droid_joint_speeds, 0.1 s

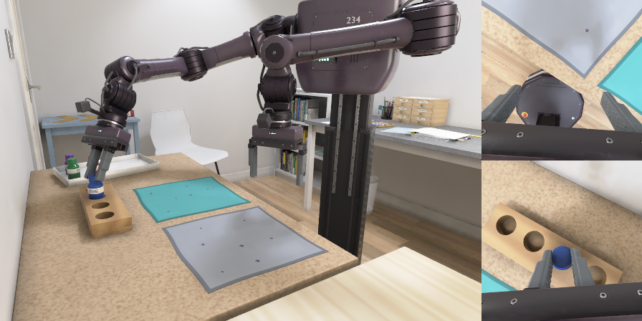R joints 54 56 -54 65 -55 -15 77, 654 -439 88, 49 4 -87, 9 -100 0, 24. L joints 84 3 -96 82 -83 -5 168, 441 -54 92, 0 0 -100, 0 -100 0, 110. Torso joints 730. Base. Camera 1130 250 335, -83 -49 -27, -50 86 0

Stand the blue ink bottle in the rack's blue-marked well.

[-0.05, -0.06, -0.02, -0.10, 0.11, 0.02, -0.08, 0.87, 0.00, 0.00, 0.00, -0.01, 0.00, 0.00, 0.00, 0.00, 0.000, 0.000, 0.000, 0.00]
